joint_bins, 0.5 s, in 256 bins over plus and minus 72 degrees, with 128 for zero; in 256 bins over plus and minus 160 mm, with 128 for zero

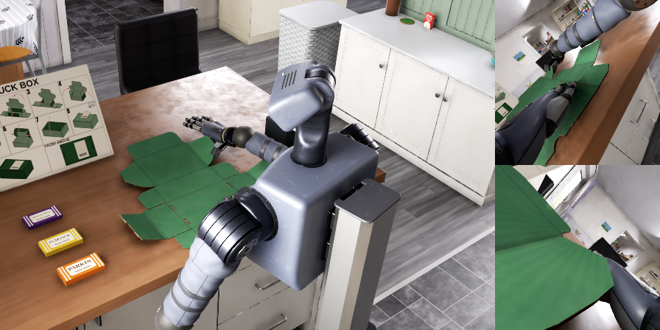R joints 28 29 -19 74 14 -32 14, 718 -355 909, 47 -13 -87, 88 6 47, 96, tips 121 -1 30, 26 143 97, 4 154 102, -17 145 97, -40 123 85. L joints 19 13 -73 120 -10 -71 40, 335 -121 901, 20 -17 -96, -73 63 -26, 31, tips 55 -104 74, 27 -144 96, 4 -155 99, -18 -146 97, -40 -123 85. Torso joints 769. Base. Camera -585 974 2129, 52 -63 -57, -74 -67 6

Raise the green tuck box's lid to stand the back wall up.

127 127 128 129 126 127 129 255 129 132 126 128 128 128 128 128 128 128 128 128 128 128 128 128 128 128 128 128 128 128 41 128 128 128 129 128 129 129 130 130 128 128 128 128 128 128 128 128 128 128
